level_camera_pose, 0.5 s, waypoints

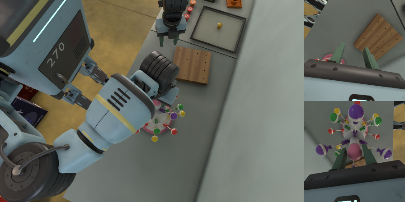R 14 539 181, 0 100 0, -88 0 47, 43. L 67 598 472, -1 100 0, 98 1 18, 50. Base. Camera 1609, -1 95 32, 100 1 0
R503635295500600500412500547043 L517649368499600500598501518050 B500500500

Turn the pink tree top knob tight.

R504635295500600500417500445043 L517649368500600500598501518050 B499500500
